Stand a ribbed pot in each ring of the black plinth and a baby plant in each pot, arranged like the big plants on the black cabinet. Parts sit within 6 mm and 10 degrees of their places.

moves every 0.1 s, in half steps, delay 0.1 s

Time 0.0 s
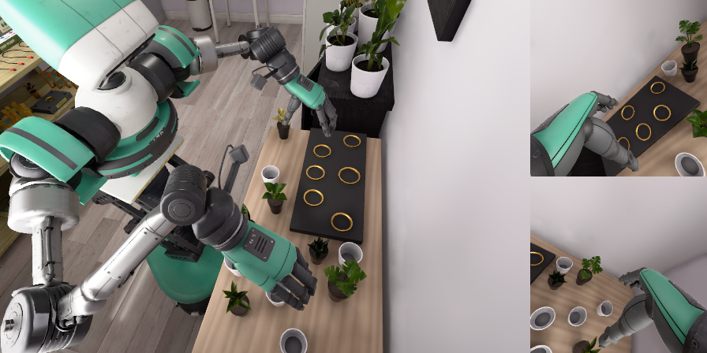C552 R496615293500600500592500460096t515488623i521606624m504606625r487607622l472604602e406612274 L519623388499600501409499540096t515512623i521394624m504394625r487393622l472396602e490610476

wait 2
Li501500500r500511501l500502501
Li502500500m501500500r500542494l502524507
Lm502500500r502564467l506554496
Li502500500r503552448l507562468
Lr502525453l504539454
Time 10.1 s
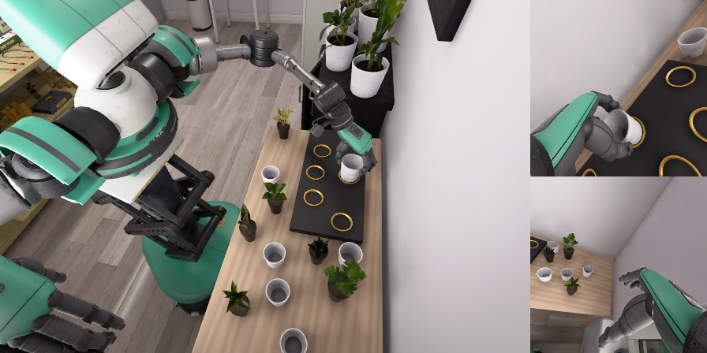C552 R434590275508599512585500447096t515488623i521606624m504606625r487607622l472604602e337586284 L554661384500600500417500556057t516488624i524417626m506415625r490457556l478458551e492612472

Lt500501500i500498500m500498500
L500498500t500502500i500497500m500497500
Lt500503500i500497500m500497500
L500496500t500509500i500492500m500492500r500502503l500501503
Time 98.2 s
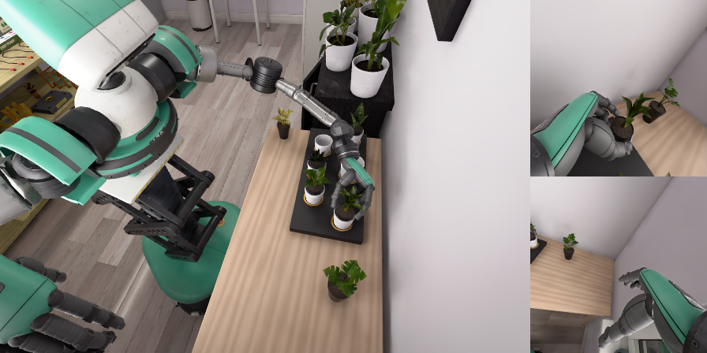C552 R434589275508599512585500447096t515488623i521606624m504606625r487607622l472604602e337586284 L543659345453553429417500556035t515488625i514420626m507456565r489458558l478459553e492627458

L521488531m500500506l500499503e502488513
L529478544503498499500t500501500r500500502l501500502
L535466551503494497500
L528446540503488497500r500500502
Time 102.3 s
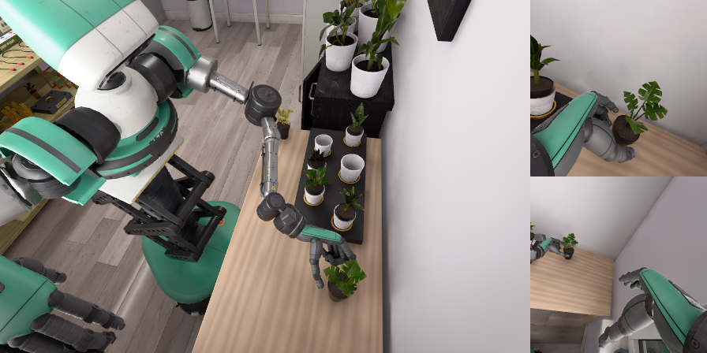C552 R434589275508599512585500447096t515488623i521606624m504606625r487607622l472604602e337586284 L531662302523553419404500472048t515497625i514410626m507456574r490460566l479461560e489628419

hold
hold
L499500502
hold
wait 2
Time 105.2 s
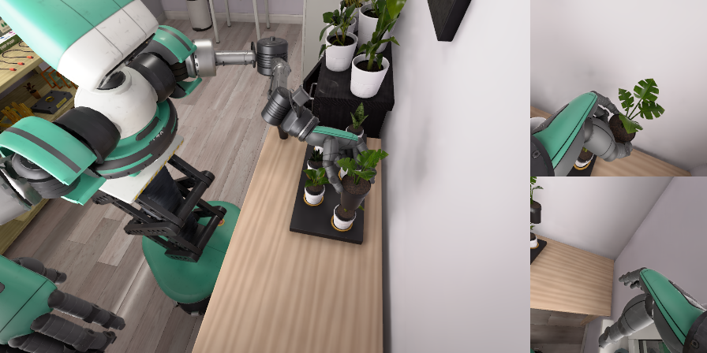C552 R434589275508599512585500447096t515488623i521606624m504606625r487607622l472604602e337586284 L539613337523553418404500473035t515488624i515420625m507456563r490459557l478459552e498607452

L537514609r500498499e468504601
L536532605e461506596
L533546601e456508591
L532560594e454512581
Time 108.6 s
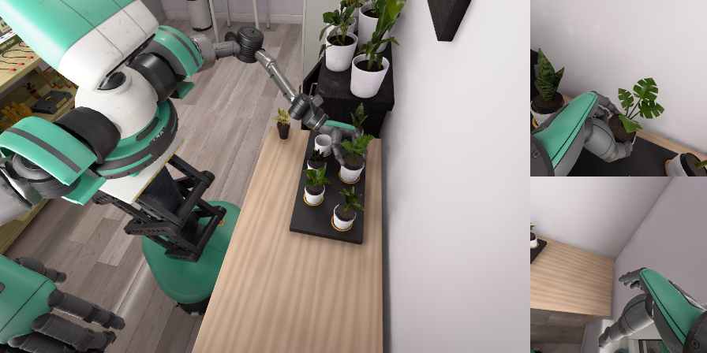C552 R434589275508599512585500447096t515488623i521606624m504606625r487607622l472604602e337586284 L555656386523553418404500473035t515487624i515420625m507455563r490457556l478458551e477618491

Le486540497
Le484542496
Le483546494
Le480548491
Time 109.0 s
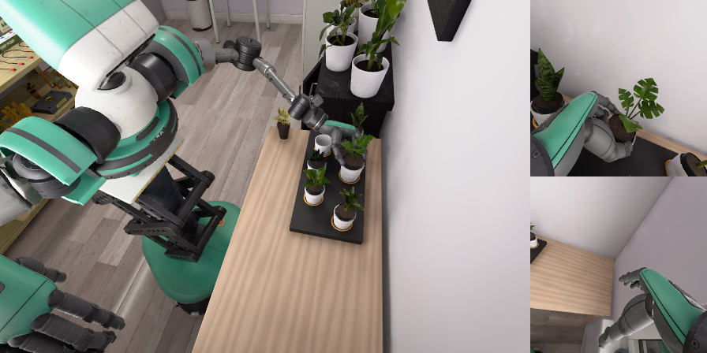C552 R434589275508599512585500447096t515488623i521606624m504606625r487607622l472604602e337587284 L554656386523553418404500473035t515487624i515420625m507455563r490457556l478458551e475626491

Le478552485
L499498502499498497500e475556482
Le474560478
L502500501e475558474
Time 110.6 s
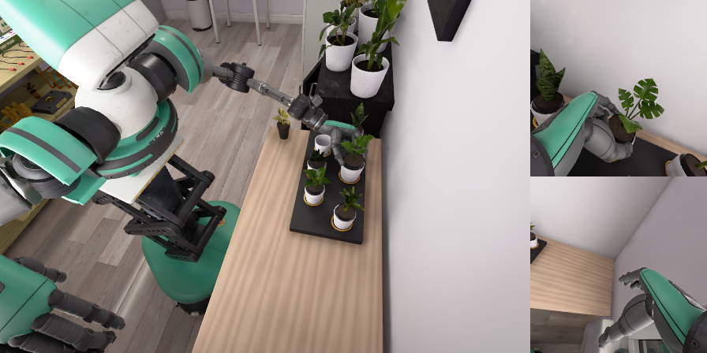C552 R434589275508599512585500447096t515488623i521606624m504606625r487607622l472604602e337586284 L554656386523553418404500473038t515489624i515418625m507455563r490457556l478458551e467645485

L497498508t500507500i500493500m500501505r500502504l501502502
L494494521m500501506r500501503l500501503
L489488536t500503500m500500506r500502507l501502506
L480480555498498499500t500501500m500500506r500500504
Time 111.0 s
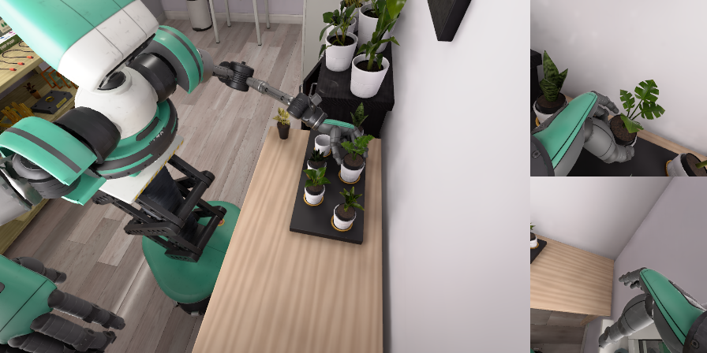C552 R434589275508599512585500447096t515488623i521606624m504606625r487607622l472604602e337586284 L554655388523553418404500473046t515495624i515412625m507456566r490458558l478460553e466644486

L471474568496496501500m500500506r500501503l500500503
L461464571494494500500r500500502l500500502
L453454566492496497500l500500502
L448450560492500497500r500500502e430466551
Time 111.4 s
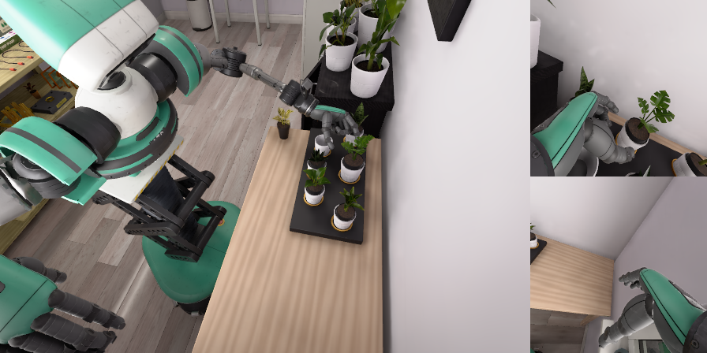C552 R435589275508599512585500447096t515488623i521606624m504606625r487607622l472604602e337586284 L549650401526551418405500470048t515497624i515411625m507456573r490459563l478460558e459634499

L447448559492506497500r500500502e413500534
L444448567494508498500e402508528
L437446575494512498500r500501501e394492529
L431450577496518499500e389482525
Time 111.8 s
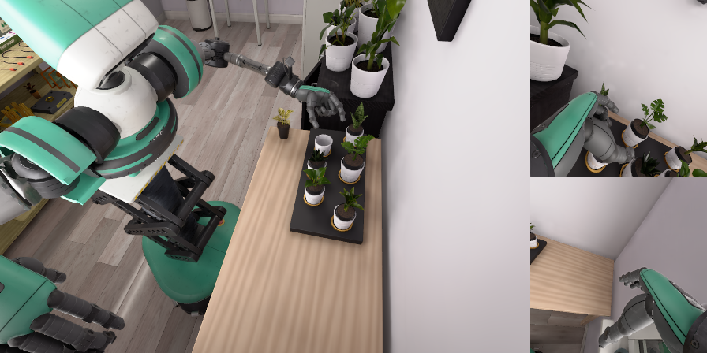C552 R434589275508599512585500447096t515488623i521606624m504606625r487607622l472604602e337586284 L537639413525546415404500472048t515497624i515411625m507456574r490459565l478461559e442631507

L428454580496522499500e386482516
L425466583496524501500e388502498
L426484588496524501500
L428506587496528499500
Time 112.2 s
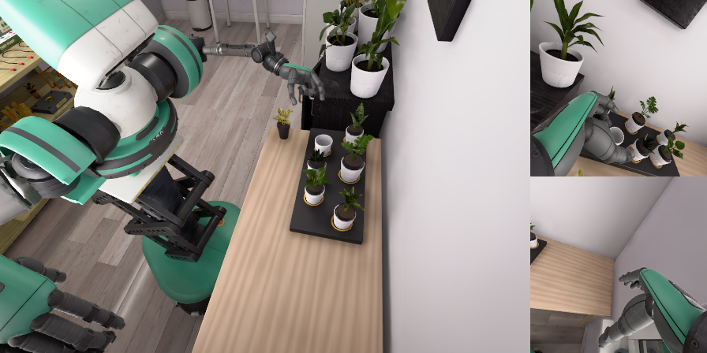C552 R434589275508599512585500447096t515488623i521606624m504606625r487607622l472604602e337586284 L522630429513544411401499485048t515497624i515411625m507456574r490460566l478461559e420628510

L440536584494530498500
L457564578494530500500
L478588566494530500500
L495600554493528502500
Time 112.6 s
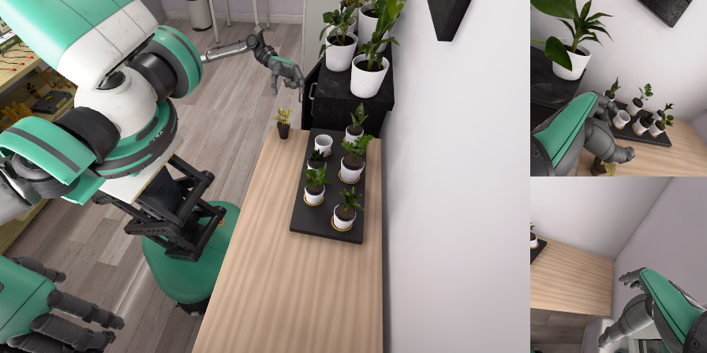C552 R434589275508599512585500447096t515488623i521606624m504606625r487607622l472604602e337586284 L509636446496541409400500504048t515497624i515411625m507456574r490460566l478461559e406638503

L508602541491524501500e535526491
L513592528493518502500
L510572514496512501500
L506546502497508501500
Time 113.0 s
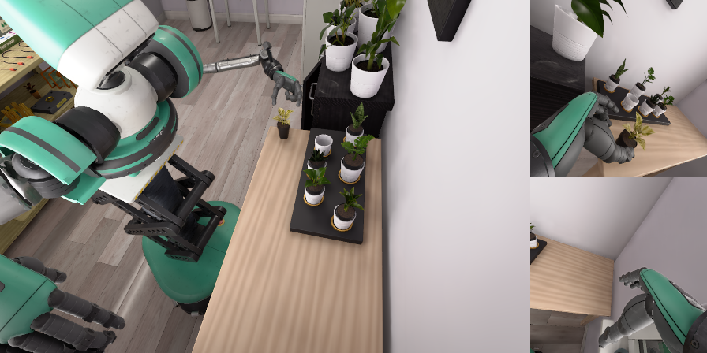C552 R435589275508599512585500447096t515488623i521606624m504606625r487607622l472604602e337586284 L509656455480535408402500521048t515497624i515411625m507456574r490460566l478461559e411644500

L503522499
hold
L500500500
hold
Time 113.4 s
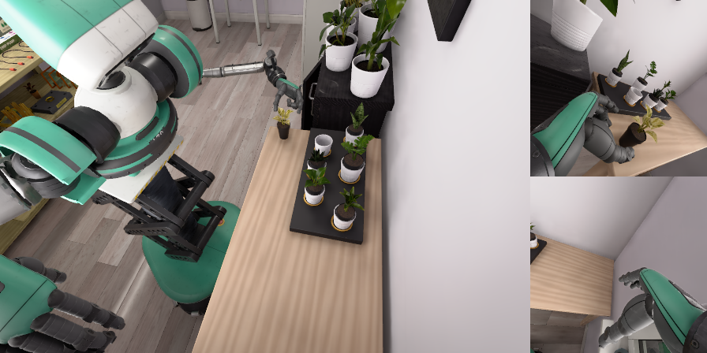C552 R434589275508599512585500447096t515488623i521606624m504606625r487607622l472604602e337586284 L510662455477534409403500525048t515497624i515411625m507456574r490460566l478461559e414646499

hold
L496504482t500497500i500502500
L492510463
L486514450t500493500i500507500m500500499r500500499l501500499
L486514450t500499500i500501500m499500500r499500500l501500500
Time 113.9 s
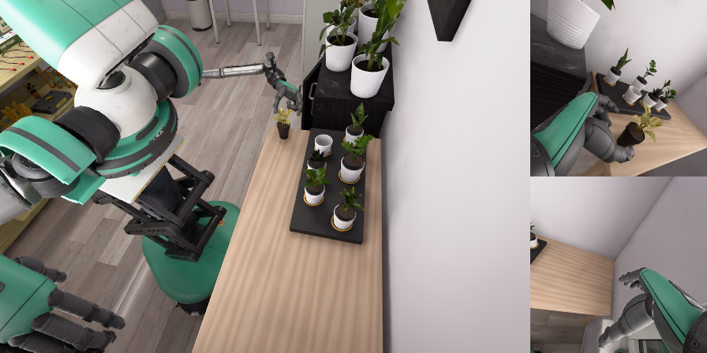C552 R434589275508599512585500447096t515488623i521606624m504606625r487607622l472604602e337586284 L509663451477534409403500525046t515495624i515412625m507456574r490460566l478461559e413647498

L487514453t500495500i500505500
L490510462t500499500i500499500m500500501r500500501l500500501e490500498
L495506479t500499500i500501500
Lt500501500i500499500
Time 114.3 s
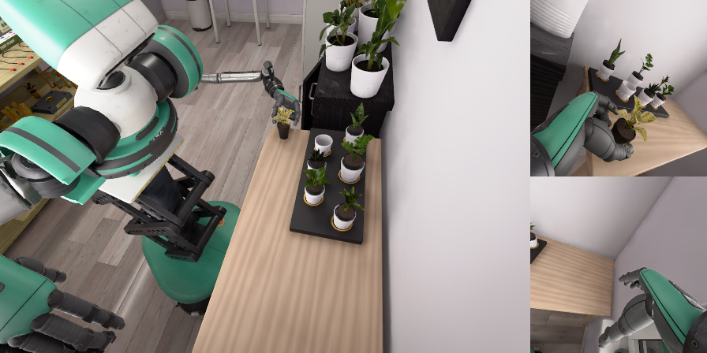C552 R434589275508599512585500447096t515488623i521606624m504606625r487607622l472604602e337586284 L507666442477534409403500524039t515490624i515416625m506456574r490460566l479461559e411648497

hold
hold
L499500497t500494500i500506500
L499500496t500488500i500511500
Lt500488500i500512500
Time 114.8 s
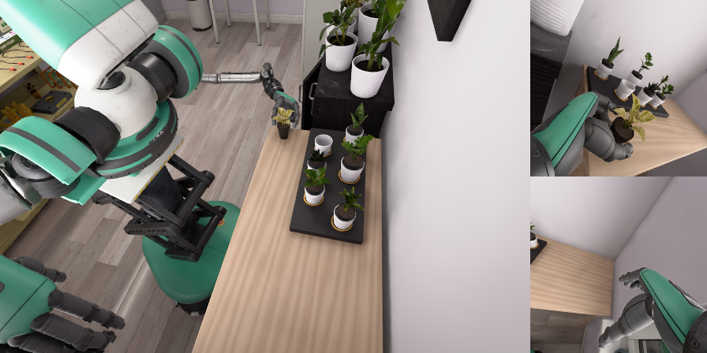C552 R434589275508599512585500447096t515488623i521606624m504606625r487607622l472604602e337586284 L506666441477534409403500524036t515489624i515418625m506456574r490460566l479461560e410648497

Lt500490500i500505500
Lt500501500
L500496500t500497499i501507499m500500498r500500498l500500498
L498482499500496500500i501509499m500500497r500500497
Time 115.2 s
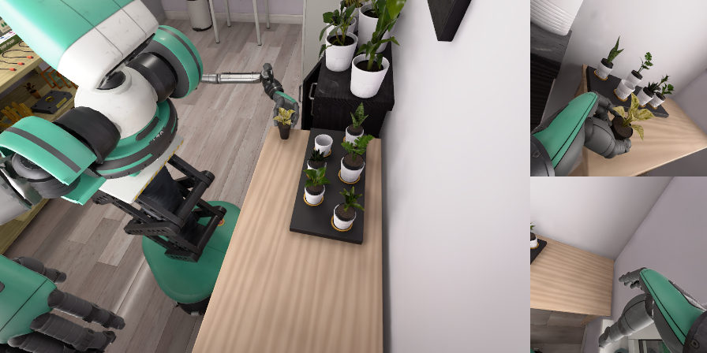C552 R434589275508599512585500447096t515488623i521606624m504606625r487607622l472604602e337586284 L506666441477534409403500524028t515483625i515423626m506456574r490460566l479461560e410648497

L499464497500490500500t501493499i501509499m500500497l501500497
L499444485500478500500t501492499m500500497r500500497
L501426468500468500500t501491499m500500497r500500497l501499498
L505414451500466500500m500500497r500500497l500500498
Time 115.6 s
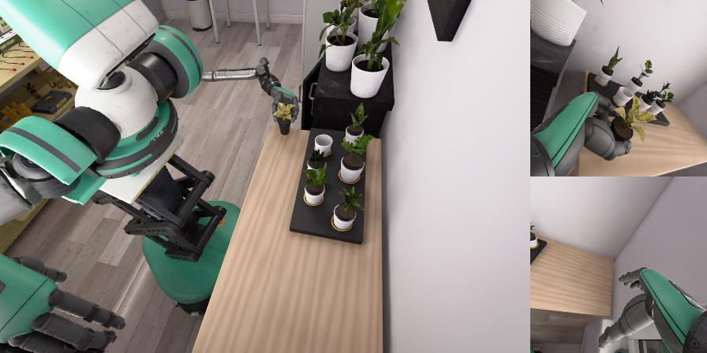C552 R435589275508599512585500447096t515488623i521606624m504606625r487607622l472604602e337586284 L507658439487534407401500514028t515484624i515426625m506456571r490460563l479461557e407646497

L516410440500470500500m500500497r500500497l500500498e498454533
L535418438498476499500e542448549
L553432443498482499500m500500497r500499498l500499498e577450551
L575458451498484499500e604462542
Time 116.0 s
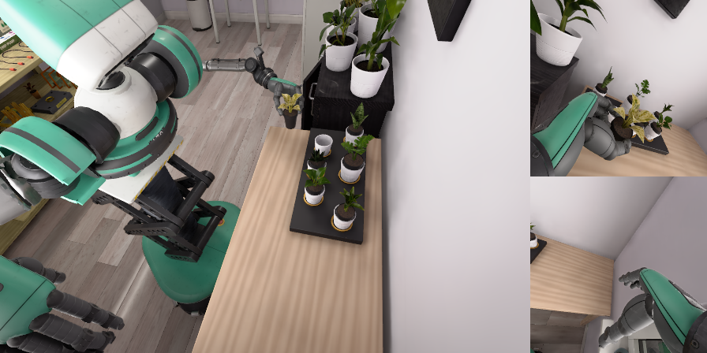C552 R434589275508599512585500447096t515488623i521606624m504606625r487607622l472604602e337586284 L512641427506535406400500494028t515483624i515426626m506456567r490460560l479460554e406638503

L592482457498484499500
L593510459497482501500m500499499r499499499l500499499
L582526462500478500500
L558534468500478500500
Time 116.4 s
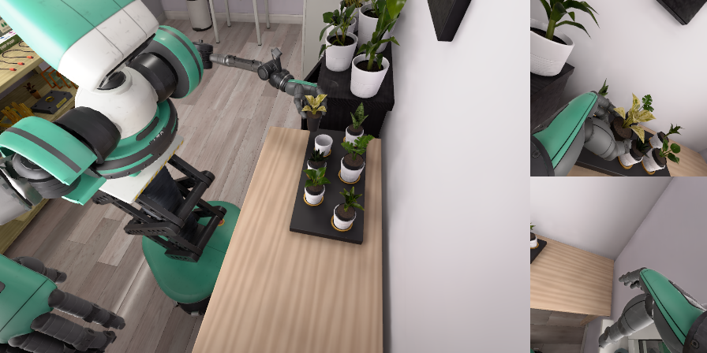C552 R435589275508599512585500447096t515488623i521606624m504606625r487607622l472604602e337586284 L530639417516534407401500483028t515483624i515426626m506456565r490459558l478459553e428633509

L538532478500480500500
L519522490
hold
hold
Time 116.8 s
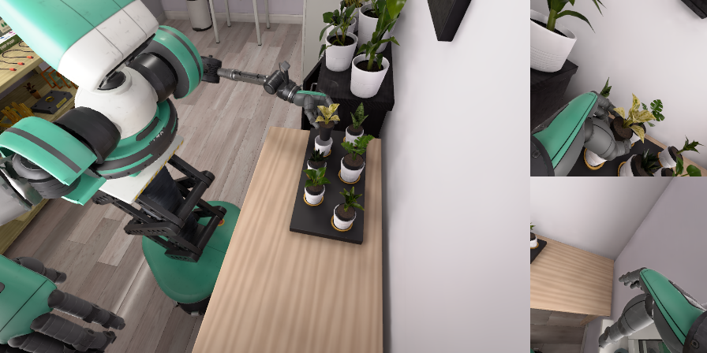C552 R434589275508599512585500447096t515488623i521606624m504606625r487607622l472604602e337586284 L537644413525534409404501473028t515483624i515426626m506455565r490459558l478459552e435644501

L500502500500498500500
hold
L500500500
L500502500
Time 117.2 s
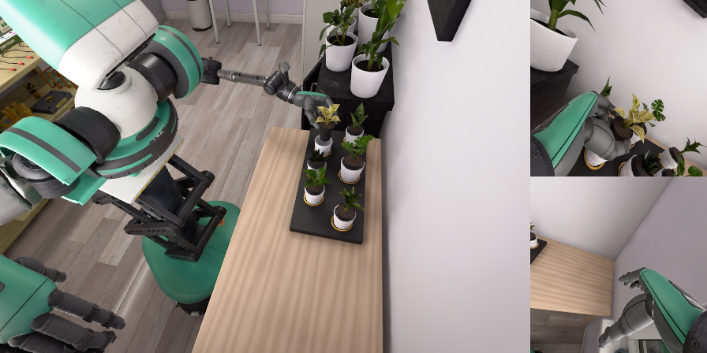C552 R434589275508599512585500447096t515488623i521606624m504606625r487607622l472604602e337586284 L537644413526534410404500472028t515483624i515426626m506455565r490459558l478459552e435645500

L500514500
L500528500
L500536500
L500540500t502492500r500499499
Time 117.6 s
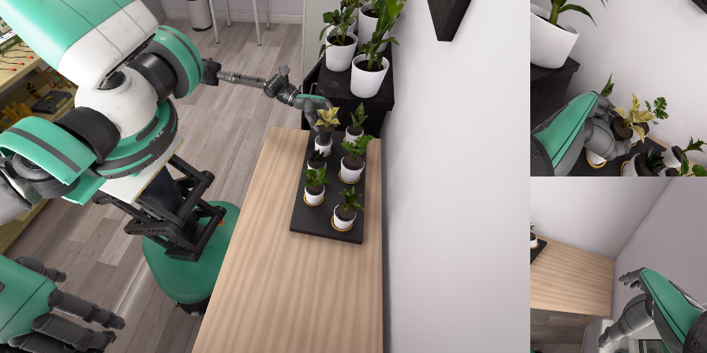C552 R434589275508599512585500447096t515488623i521606624m504606625r487607622l472604602e337586284 L537648413526534410404500472028t515483624i515426626m506455565r490459558l478459552e434646500

L500542500
L499542502499500502500
L499536502
L500528500
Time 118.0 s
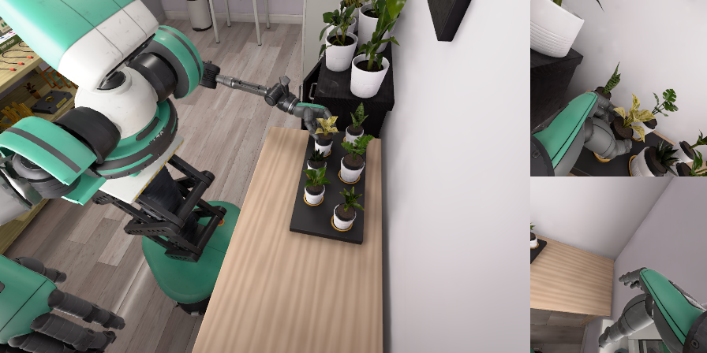C552 R434589275508599512585500447096t515488623i521606624m504606625r487607622l472604602e337586284 L537656413526534410404500472028t516483625i515426626m506455565r490458557l478459552e432648498

L500516500
hold
hold
hold
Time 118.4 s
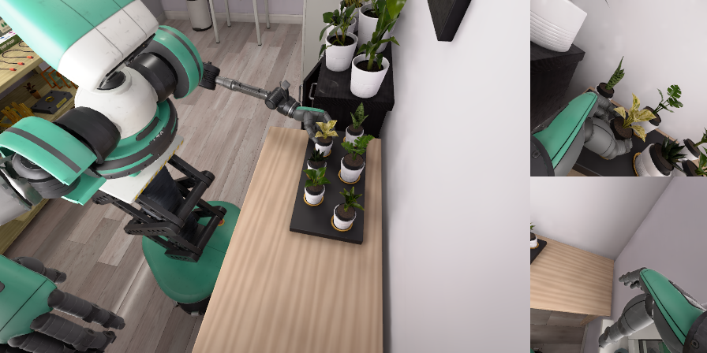C552 R434589275508599512585500447096t515488623i521606624m504606625r487607622l472604602e337586284 L537659413526534410404500472028t516483625i515426626m506455565r490458557l478459552e431649498

L500498500t500496499i500504499
L500496500t501500500i500501500
Lt500501500i500499500
Lt500501500i500498500
Lt500502500i500497500
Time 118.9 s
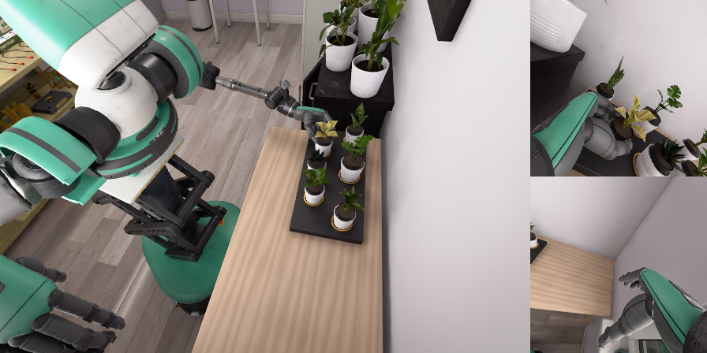C552 R434589275508599512585500447096t515488623i521606624m504606625r487607622l472604602e337586284 L537659413526534410404500472030t516485625i515425626m506455565r490458557l478459552e431649498

Lt500503500i500497500
L499498502t500507500i501492500m500501504r500501502l500501502
L497496508t499512500i500487500m500501505r500501504
L495494519t499515500i500483500m500500506l501502504
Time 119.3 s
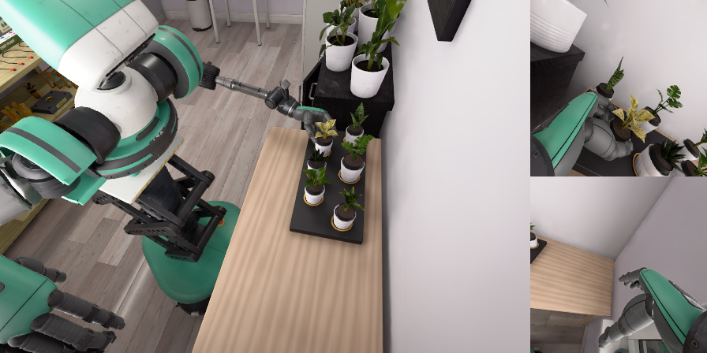C552 R434589275508599512585500447096t515488623i521606624m504606625r487607622l472604602e337586284 L537659413526534410404500472035t516488625i515421626m506455565r490458558l478459553e431648498

L491490531t500517499i500483499m500500505l500501503
L487486542502502501500t500515498i500484498m500500504r500500502
L485480546506502502500t500510498r500500502l500500502
L487470542510506502500m500500502r500500502
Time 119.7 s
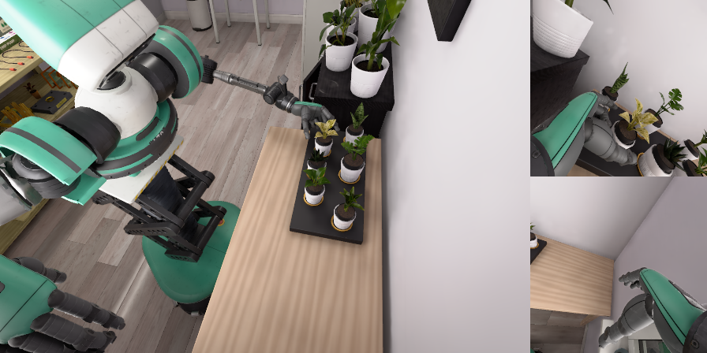C552 R434589275508599512585500447096t515488623i521606624m504606625r487607622l472604602e337586284 L536657419526534410404500473065t515507624i515399625m506456573r490459561l478460556e429642503

L486458533512508502500r500500502l501500502
L486434521516512504500r500500502
L484412509519514505500r500500502e508432524
L484400486520518503500l500500501
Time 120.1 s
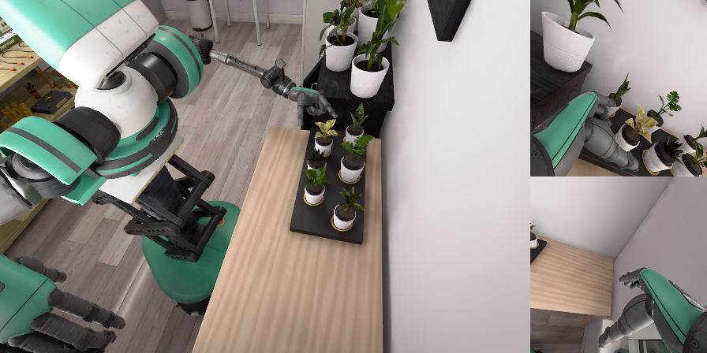C552 R434589275508599512585500447096t515488623i521606624m504606625r487607622l472604602e337586284 L533649427520543412403500477072t515512623i515394624m506456574r490459564l479461558e429625512

L489398466520520503500r500501501
L495400449520520503500
L497406439521520501500
L497416437519520501500
